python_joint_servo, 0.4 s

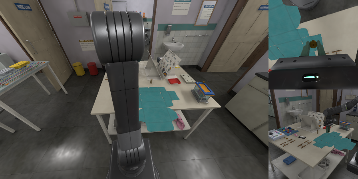R joints -9 18 93 0 69 -160, 468 -4 231, 1 1 -100, 19 98 1, 23. Torso joints 443. Base. Head -4 40. Camera -85 -10 674, 76 -5 -64, -7 -100 0
arm.servo_j([-0.155, 0.307, 1.623, 0.002, 1.206, -2.797])
arm.gripper.move(0.023)
torso.move(0.443)
base.move(0.000, 0.000, 0.000)
head.move(-0.070, 0.700)

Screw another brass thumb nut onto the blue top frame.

arm.servo_j([-0.154, 0.307, 1.622, 0.001, 1.207, -2.797])
arm.gripper.move(0.000)
base.move(-0.001, -0.024, -0.001)
head.move(-0.068, 0.699)
